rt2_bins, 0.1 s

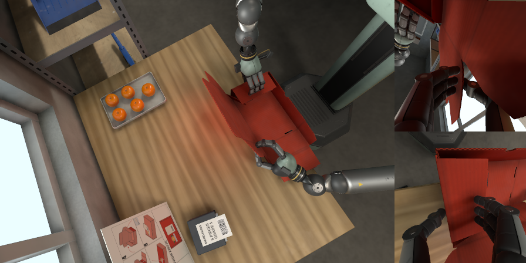R 532 -114 869, 2 34 -94, 5 94 34, 55, tips 0 -38 145, 23 34 146, 0 35 146, -23 36 146. L 663 131 907, 45 -89 9, 79 35 -50, 0, tips 0 7 137, 23 -9 142, 0 -11 143, -23 -14 143. Base. Camera 860 210 1716, -4 -29 -96, -87 47 -11

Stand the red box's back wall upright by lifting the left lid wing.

0 128 128 128 128 128 128 144 128 128 128 128 128 128 128 128 128 128 128 128 119 128 130 131 109 127 255 128 128 128 128 128 128 128 129 128 128 128 128 128 128 128
